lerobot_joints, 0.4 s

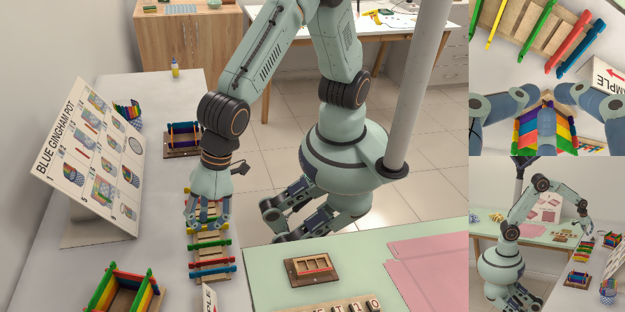R joints -35 19 99 -7 37 -49, 449 319 135, 23 19 -96, 3 98 20, 15, tips 0 -15 146, 14 8 147, -14 8 147. Torso joints 191. Base. Camera 481 720 674, -18 -73 -66, -97 23 1
{"j1.pos": -34.5, "j2.pos": 19.0, "j3.pos": 98.6, "j4.pos": -7.1, "j5.pos": 36.8, "j6.pos": -48.6, "grip.pos": 11, "thumb_x.pos": 0.0, "thumb_y.pos": -15.5, "thumb_z.pos": 146.2, "index_x.pos": 13.8, "index_y.pos": 7.8, "index_z.pos": 146.9, "middle_x.pos": -13.7, "middle_y.pos": 7.8, "middle_z.pos": 146.9, "t1.pos": 191.3, "forward.pos": 0.0, "left.pos": 0.0, "turn_left.pos": 0.0}

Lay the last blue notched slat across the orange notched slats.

{"j1.pos": -39.4, "j2.pos": 34.3, "j3.pos": 76.6, "j4.pos": -7.7, "j5.pos": 58.4, "j6.pos": -43.5, "grip.pos": 11, "thumb_x.pos": 0.0, "thumb_y.pos": -15.5, "thumb_z.pos": 146.2, "index_x.pos": 13.8, "index_y.pos": 7.7, "index_z.pos": 147.0, "middle_x.pos": -13.7, "middle_y.pos": 7.7, "middle_z.pos": 147.0, "t1.pos": 191.3, "forward.pos": -0.2, "left.pos": -0.1, "turn_left.pos": 0.0}
